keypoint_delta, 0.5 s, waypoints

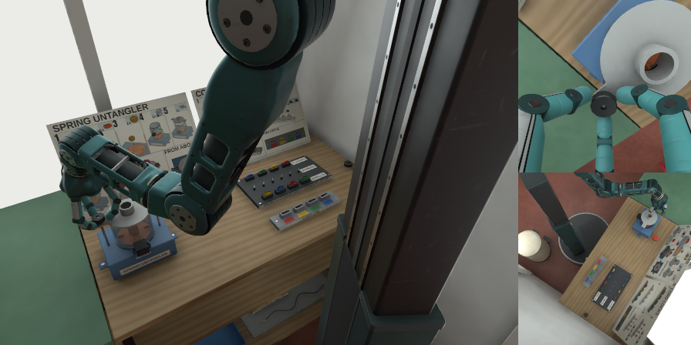R -387 595 615, 0 100 1, 74 0 -67, 33, tips 0 -25 152, 21 12 152, -21 12 152. Base. Camera 759, 0 60 80, 100 0 0

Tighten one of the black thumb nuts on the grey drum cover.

R500500500502500495496501506t500504500i497499500m504497500 B500500500
